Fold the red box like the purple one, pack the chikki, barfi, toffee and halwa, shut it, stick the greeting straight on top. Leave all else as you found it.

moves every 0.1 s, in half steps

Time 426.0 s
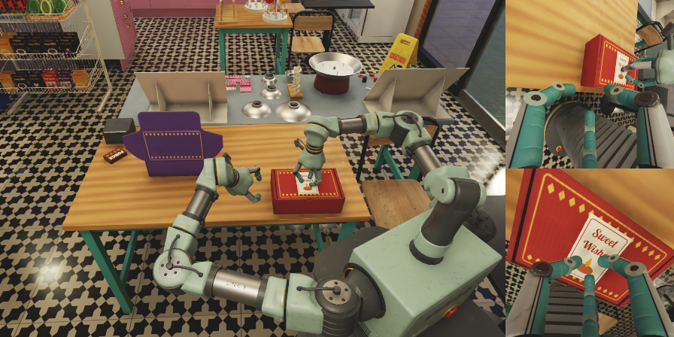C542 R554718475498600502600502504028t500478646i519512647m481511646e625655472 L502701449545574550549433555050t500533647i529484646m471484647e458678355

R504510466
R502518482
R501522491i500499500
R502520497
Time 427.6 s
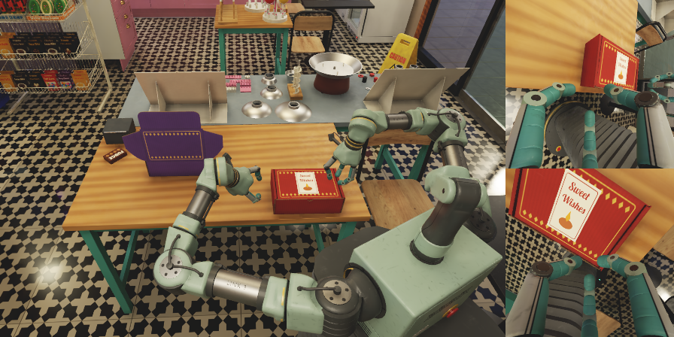C542 R579704466481598501598519504028t500478646i519511647m481511646e660654471 L502701449545574550549433555050t500533647i529484646m471484647e458678355

R619474482497500522500
R609476482497500519500
R588478485497500515500
R556484489498500511500
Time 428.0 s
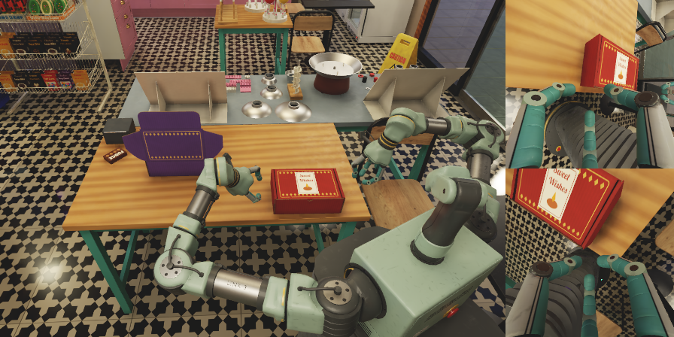C542 R598700463468595499595532504028t500478646i519511647m481511646e686659462 L503701449545574550549433555050t500533647i529484646m471484647e458678355

R526492494
hold
hold
hold
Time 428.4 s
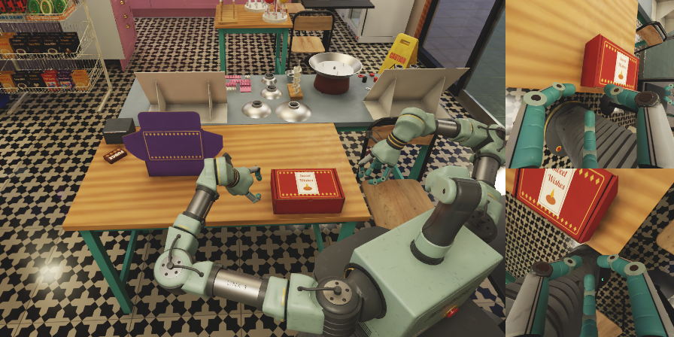C542 R602700462466594499594534504028t500478646i519511647m481511646e690660460 L502701449545574550549433555050t500533647i529484646m471484647e458678355

hold
hold
hold
L498496496
hold
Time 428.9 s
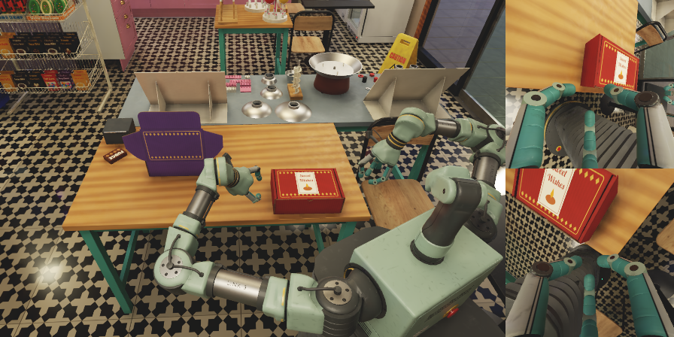C542 R602700462466594499594534503028t500478646i519511647m481511646e690660460 L502701449545574550550433555050t500533647i529484646m471484647e458678355

hold
hold
hold
hold
